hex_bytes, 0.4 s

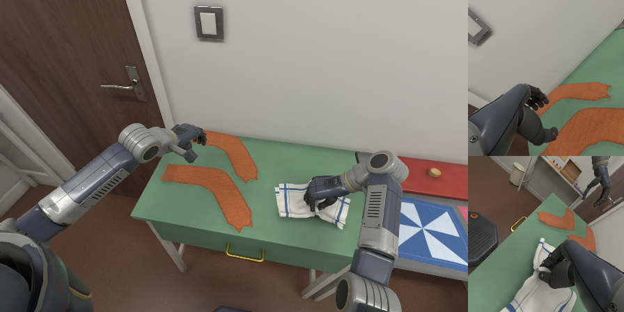R 255 612 330, 0 100 0, -98 0 19, 0, tips 14 38 125, 21 52 126, 4 51 126, -13 47 122, -27 49 110. L -120 503 474, 11 97 23, -42 26 -87, 52, tips 15 -13 124, 21 -80 125, 4 -80 125, -12 -81 122, -28 -83 109. Base. Camera 1455, 0 75 67, 100 0 0

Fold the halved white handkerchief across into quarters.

8078027D6800800800FFF8008008008077F47F78017F37FF80080080080080080080080080080080080075B800800800800800800800800800800800800800800800800800800
